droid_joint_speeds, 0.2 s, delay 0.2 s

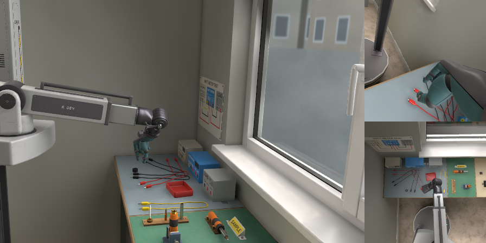R joints -21 81 84 33 -97 -119, 480 269 144, 3 2 -100, -75 66 -1, 11, tips 15 26 122, 15 69 123, 7 36 87, -9 32 78, -18 32 71. Torso joints 690. Base. Camera 818 -1313 678, -10 97 -22, 99 11 4

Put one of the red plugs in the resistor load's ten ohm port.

[0.01, 0.00, -0.002, 0.00, 0.00, -0.01, 0.89, 0.000, 0.000, 0.000, 0.000, 0.000, 0.000, 0.000, 0.000, 0.000, 0.000, 0.000, 0.000, 0.000, 0.000, 0.000, 0.000, 0.089, 0.090, 0.00]
